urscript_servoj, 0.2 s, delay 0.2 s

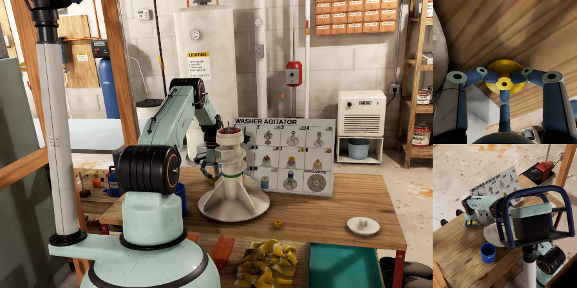R joints -3 58 61 -1 51 -20, 617 35 734, 0 0 -100, 91 41 0, 23, tips 0 -20 132, 17 9 131, -17 9 131. Torso joints 223. Base. Camera -771 -386 1409, 90 26 -33, 26 -96 -7
servoj([-0.0537, 1.0103, 1.0678, -0.0117, 0.8946, -0.3575])
rq_move(214)
set_thumb([0.000, -0.020, 0.132])
set_index([0.017, 0.009, 0.131])
set_middle([-0.017, 0.009, 0.131])
set_torso([0.223])
set_base([0.000, 0.000, 0.0000])

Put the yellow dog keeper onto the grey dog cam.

servoj([-0.0521, 0.7886, 1.2201, -0.0108, 0.9647, -0.3603])
rq_move(241)
set_thumb([0.000, -0.017, 0.130])
set_index([0.011, 0.006, 0.128])
set_middle([-0.011, 0.006, 0.128])
